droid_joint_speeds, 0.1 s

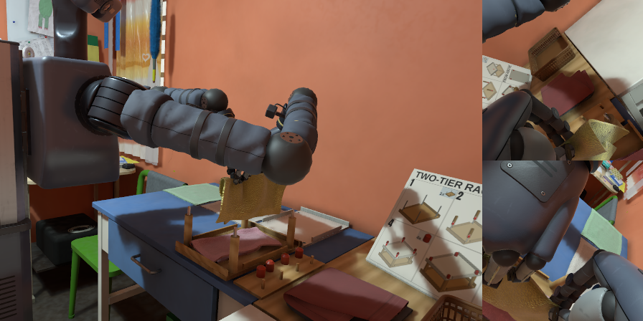R joints 66 59 -51 101 107 -89 -50, 476 -255 231, 0 -7 -100, -1 100 -7, 0, tips 15 35 124, 22 50 126, 5 50 126, -12 47 122, -28 49 109. L joints 92 -6 -88 92 85 -51 11, 360 -257 228, -1 -7 -100, -2 100 -7, 1, tips 14 -39 124, 22 -54 125, 5 -54 125, -13 -50 123, -28 -50 110. Torso joints 674. Base. Camera -247 -877 432, 70 69 -18, 71 -70 7

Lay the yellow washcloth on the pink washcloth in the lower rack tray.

[-0.15, 0.08, -0.07, 0.01, -0.18, 0.05, -0.14, 1.00, 0.000, 0.000, 0.000, 0.000, 0.000, 0.000, 0.000, 0.000, 0.000, 0.000, 0.000, 0.000, 0.000, 0.000, 0.000, -0.25, -0.04, -0.14, -0.05, -0.30, 0.28, 0.02, 1.00, 0.000, 0.000, 0.000, 0.000, 0.000, 0.000, 0.000, 0.000, 0.000, 0.000, 0.000, 0.000, 0.000, 0.000, 0.000, 0.000, 0.000, 0.000, 0.00]
